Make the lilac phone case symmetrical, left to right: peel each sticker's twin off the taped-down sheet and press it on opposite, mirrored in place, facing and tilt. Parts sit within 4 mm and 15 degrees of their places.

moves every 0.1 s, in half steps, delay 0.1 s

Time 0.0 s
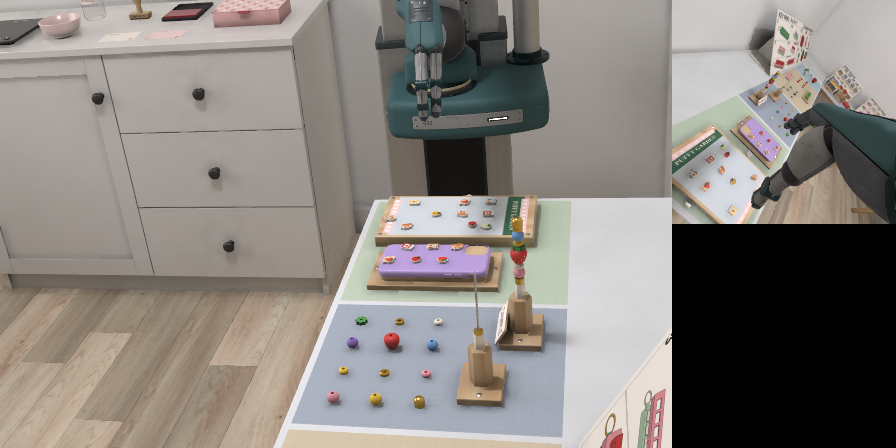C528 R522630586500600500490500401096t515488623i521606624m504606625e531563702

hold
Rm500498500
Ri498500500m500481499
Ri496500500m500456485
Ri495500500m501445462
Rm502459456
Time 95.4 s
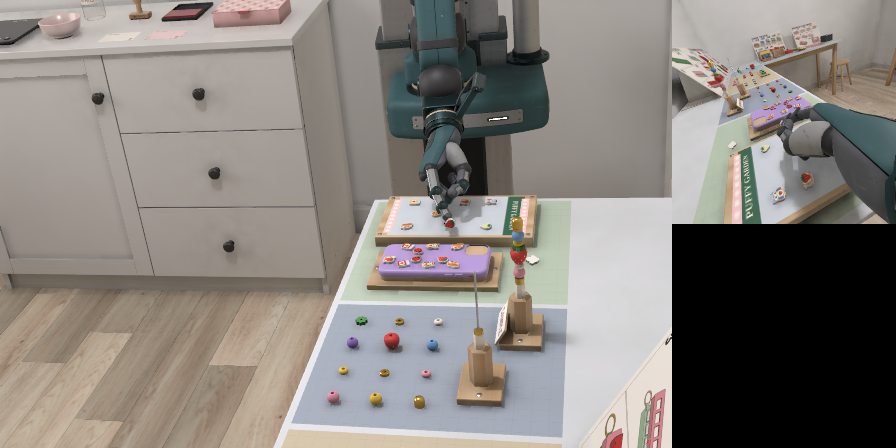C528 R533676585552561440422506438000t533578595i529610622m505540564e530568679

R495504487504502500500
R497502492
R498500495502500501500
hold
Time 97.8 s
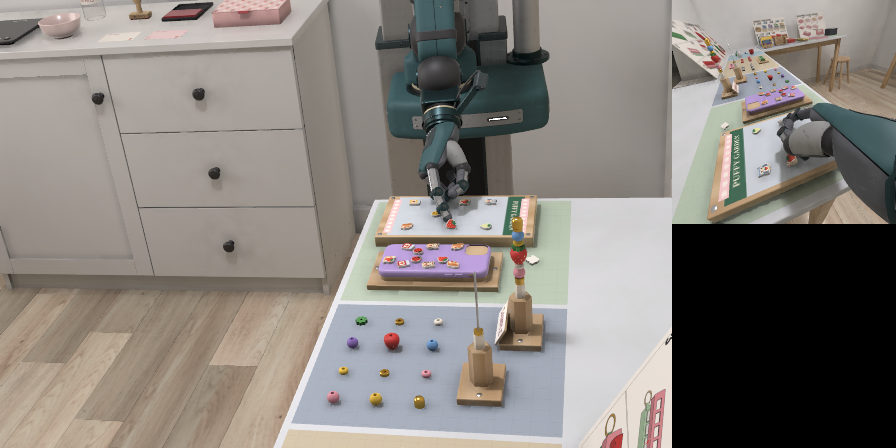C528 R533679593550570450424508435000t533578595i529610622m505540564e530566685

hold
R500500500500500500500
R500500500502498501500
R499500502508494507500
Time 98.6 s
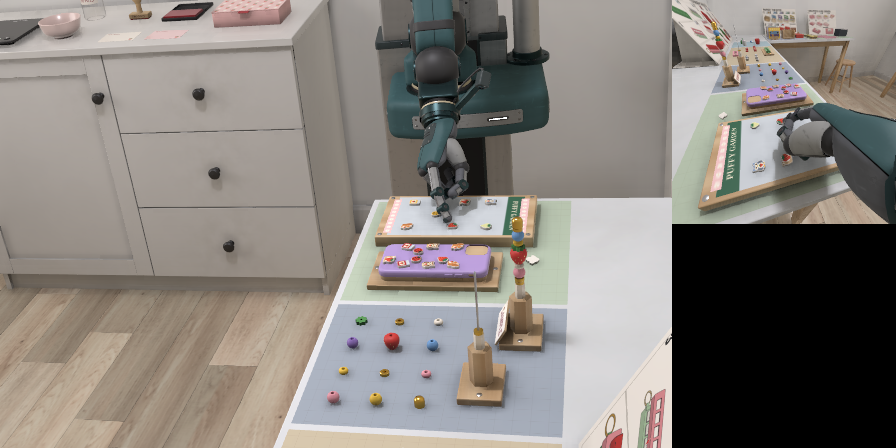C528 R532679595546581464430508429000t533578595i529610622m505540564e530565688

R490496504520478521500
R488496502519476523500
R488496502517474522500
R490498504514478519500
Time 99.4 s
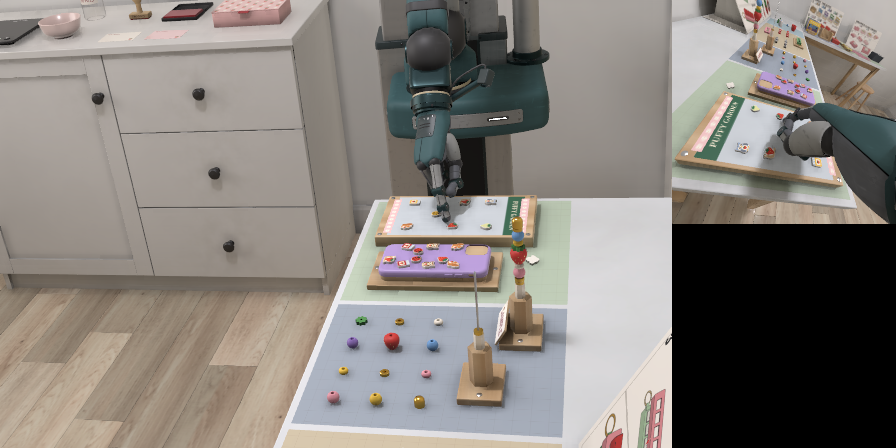C528 R528678598530595491450508414000t533578595i529610622m505540564e530564691

R499498502502498501500
hold
hold
R499486497500498500500
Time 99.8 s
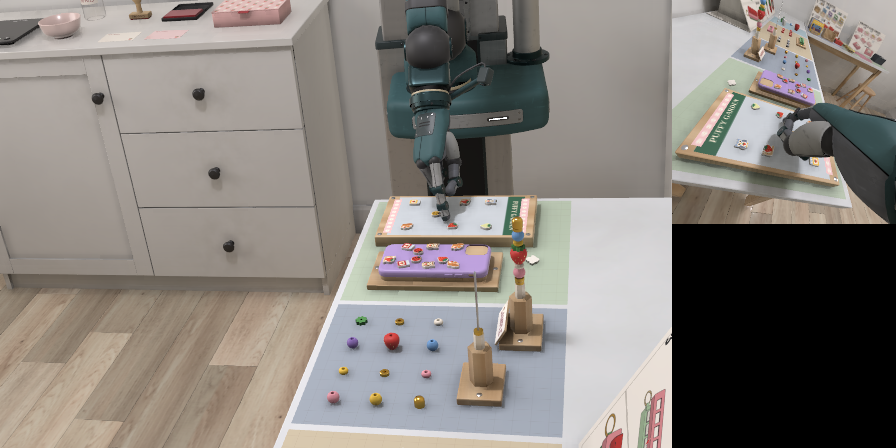C528 R528678598529595492451508413000t533578595i529610622m505540564e530564692

R499470491499496502500
R498468480500490506500
R494476467501482513500
R492488460501474518500
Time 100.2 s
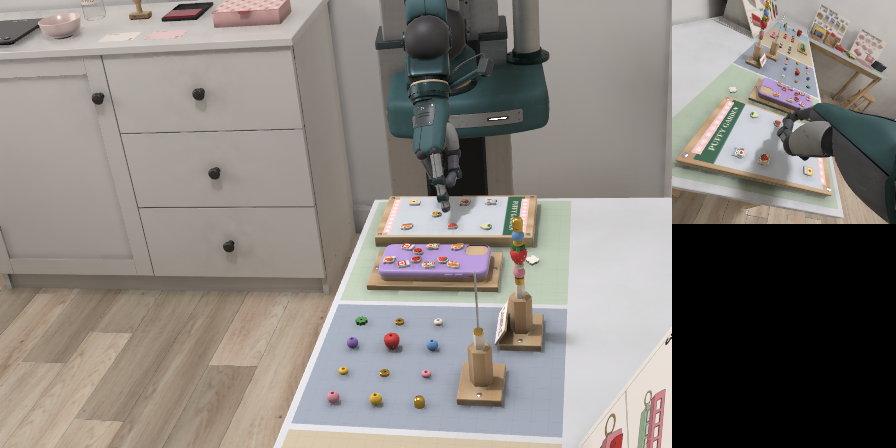C528 R527672595525597494457506410000t533578595i529610622m505540564e530564692

R493494458501472520500
R495496459500470522500
R495496459500470522500
R494498461501472520500
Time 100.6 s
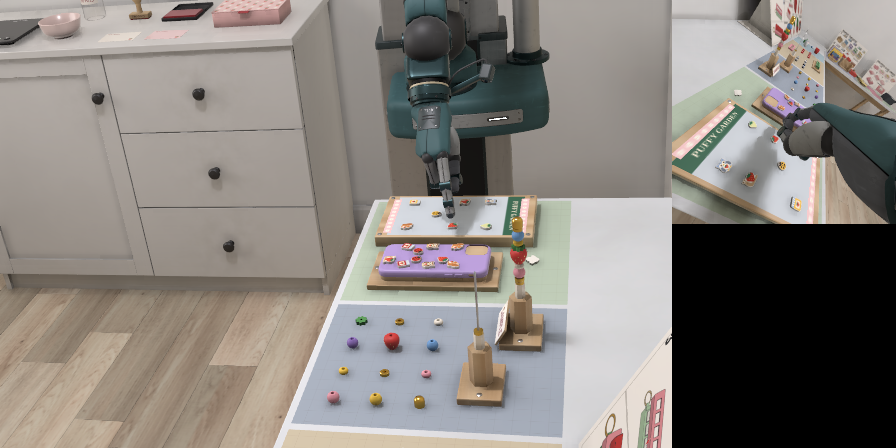C528 R525671585509600499479501402000t533578595i529610622m505540564e529566686

R494498463501476518500
R494498467501482513500
R494498472500488511500
hold
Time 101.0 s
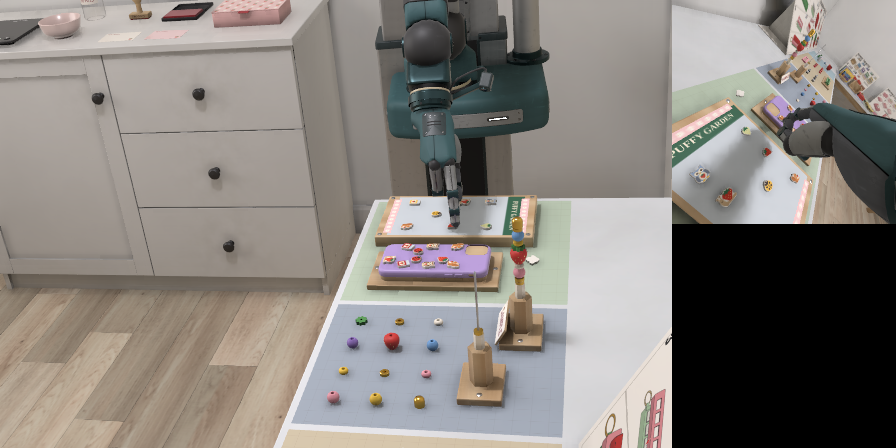C528 R523671579500600500490500400000t533578595i529610622m505540564e529568680

R500500496499498502500
hold
R500500500
hold
Rt500494508i498500501m500500501
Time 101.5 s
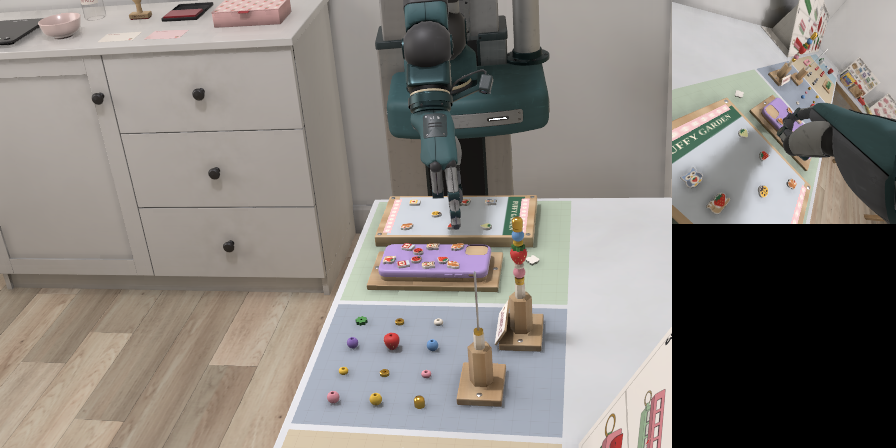C528 R523671578500600500491500400000t533578595i529610622m505540564e529568680

Rt497474522i493498501m500501504
Rt491439531i491496502m501502507
Rt486428522i490496501m501501506
Rt486438507i493497501m501502507
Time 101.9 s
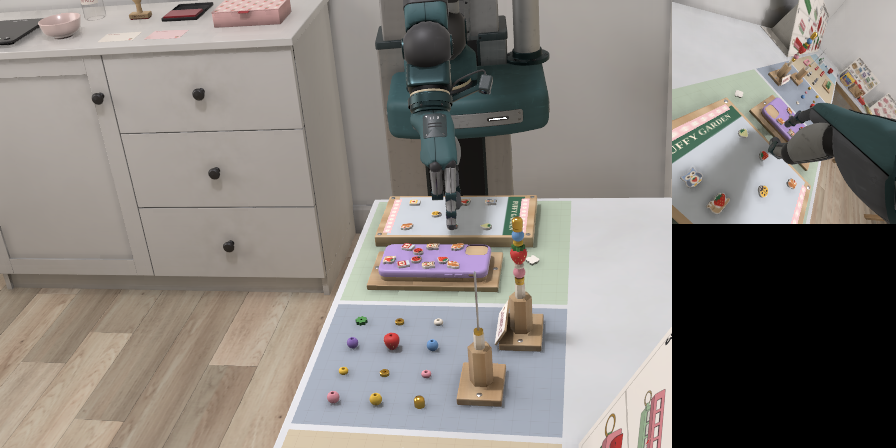C528 R523671579500600500491500400033t525526627i519607623m506542570e529568680

Rt490462496
Rt495482496m500502503
hold
hold
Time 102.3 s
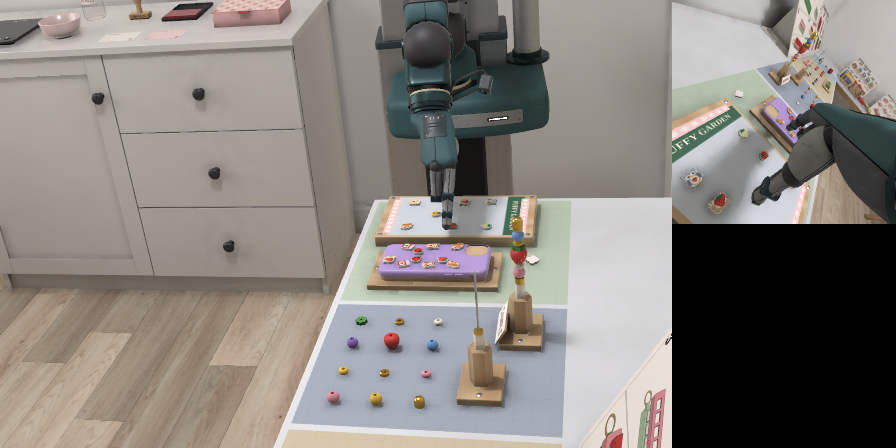C528 R523671579500600500491500400071t515488623i516605624m506544574e529568680

R500504500t500510501i500490502
R500506500t500511501i500483498
R500508500t500513500i500484497
R500510500t500510496i500487488
R500510500t500512489i501488484
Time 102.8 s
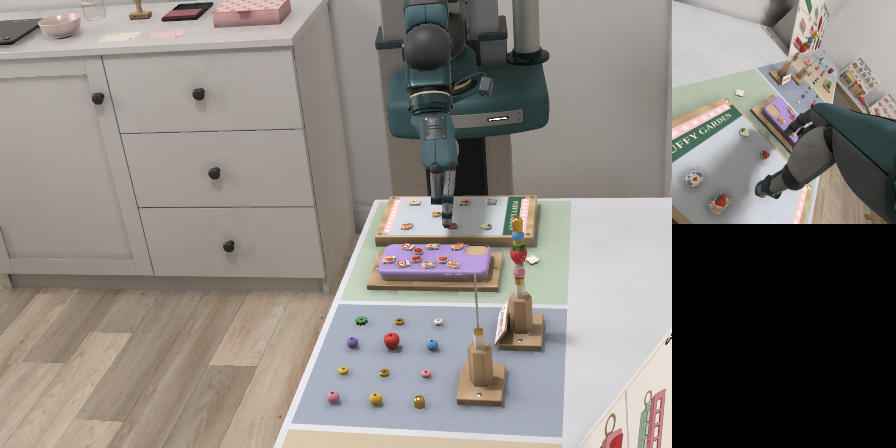C528 R523672579500600500491500400049t516501624i516587622m506544574e529569679

R500510500t500512484i501490488
R500508500t500510486i501491494
R500508500t501512492i501491499
R500510500t501510497i500495500
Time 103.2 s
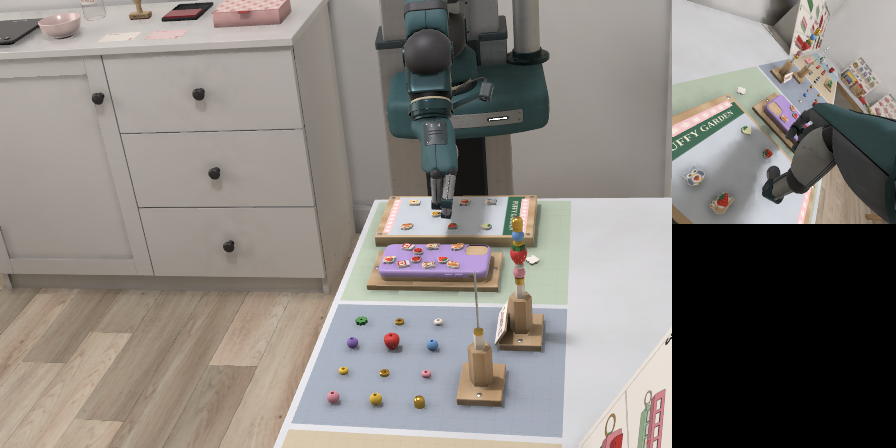C528 R523674578500600500491500400027t516516608i517573608m506544574e529569678

R500510500t501511499i500495500
R500510500t500503500i500499500
R500508500t500497500i501497499m500500498
Rt501500500i500497500m499500500
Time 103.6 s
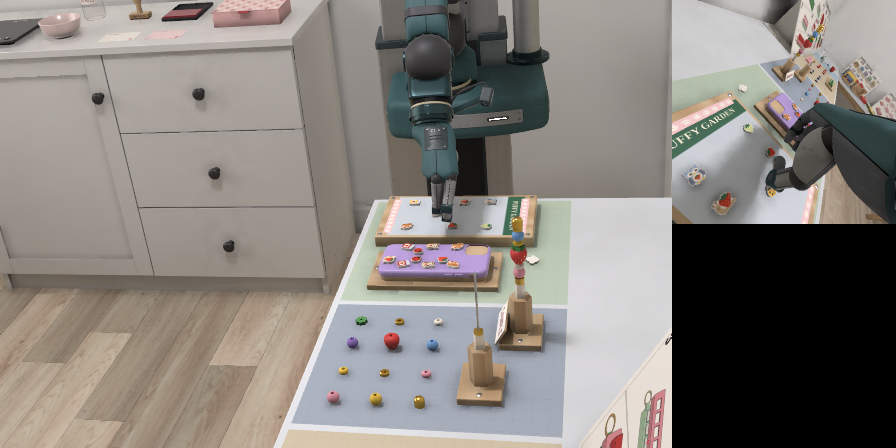C528 R523676579500600500491500400015t517526607i517568608m506544574e529570677

Ri500497500
Rt500504499m500500501
Rt499500499
Rt500503500
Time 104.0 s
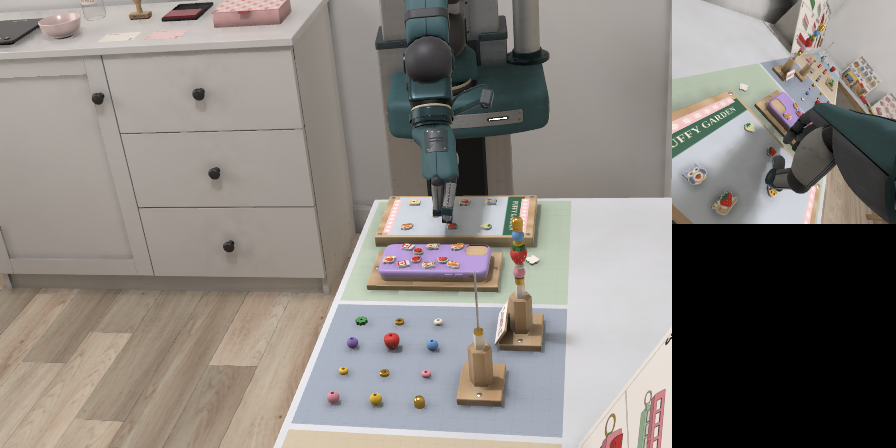C528 R523677579500600500491500400013t517527606i517565608m506543574e529570677

Rt500501500i500498499m500500499
R498500499t501503499i501496498m500500497
Rt500499500i500499500m500500501
Rt500500501i500501501
Rt500500501m500500502
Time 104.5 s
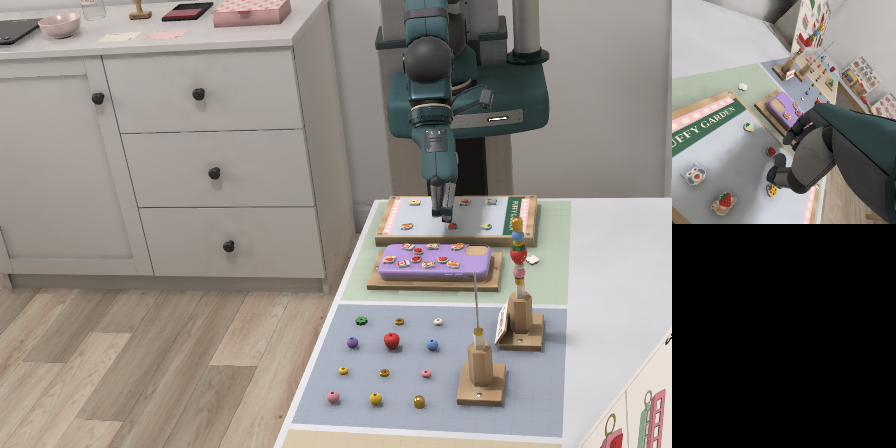C528 R523677578500600500491500400010t517528606i518564608m506543574e529570676

hold
R502502501
R504510500
R507518499
R504524500
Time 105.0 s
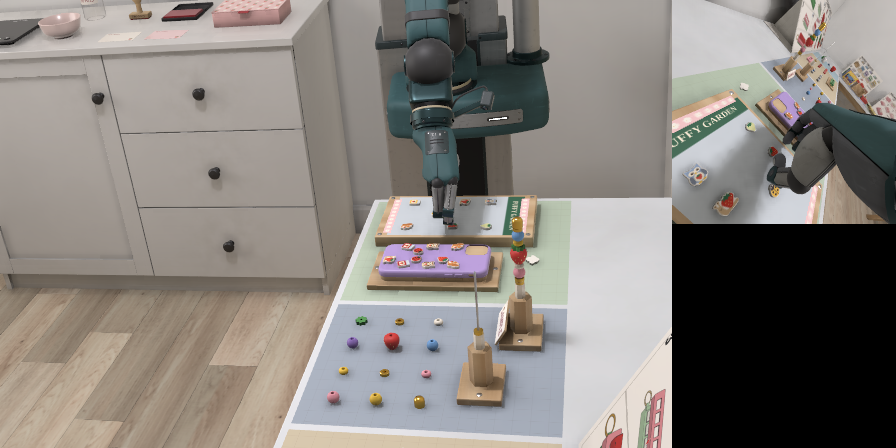C528 R524679578500600500491500400010t518529607i518564608m506543574e529570675

R502524501500500500500
R500518500
R500512500
R500506500
